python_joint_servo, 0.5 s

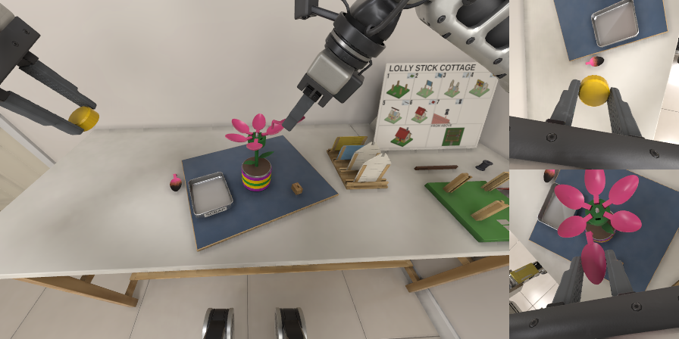R joints 94 41 -66 112 -82 89 13, 418 -75 259, 21 38 -90, 87 -49 0, 29. L joints 122 76 -82 124 -71 94 135, 360 266 298, 38 -20 -90, -91 9 -40, 36. Torso joints 345. Base. Head 0 45. Camera 121 0 420, 70 0 -71, 0 -100 0
right.servo_j([1.649, 0.710, -1.144, 1.950, -1.429, 1.545, 0.228])
right.gripper.move(0.029)
left.servo_j([2.132, 1.334, -1.439, 2.165, -1.239, 1.633, 2.350])
left.gripper.move(0.036)
torso.move(0.345)
base.move(0.000, 0.000, 0.000)
head.move(-0.004, 0.789)

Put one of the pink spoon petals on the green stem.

right.servo_j([1.647, 0.619, -1.210, 1.899, -1.546, 1.515, 0.390])
right.gripper.move(0.027)
left.gripper.move(0.026)
